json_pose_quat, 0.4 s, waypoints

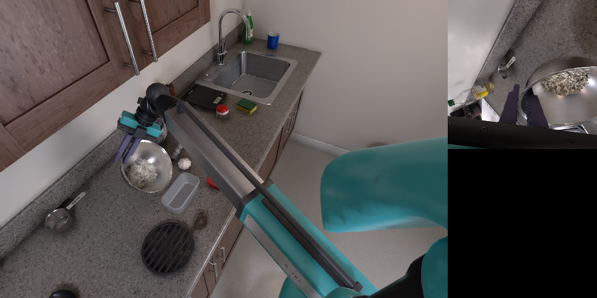R 211 851 212, -56 35 -75, 46 -62 -64, 15. Camera -113 264 875, 59 33 -74, 47 -88 -2
{"arm": {"position": [0.211, 0.851, 0.212], "rotation": [0.284, -0.873, -0.332, 0.215], "gripper": 0.015}}

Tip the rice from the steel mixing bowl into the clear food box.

{"arm": {"position": [0.211, 0.851, 0.213], "rotation": [0.285, -0.874, -0.331, 0.215], "gripper": 0.000}}
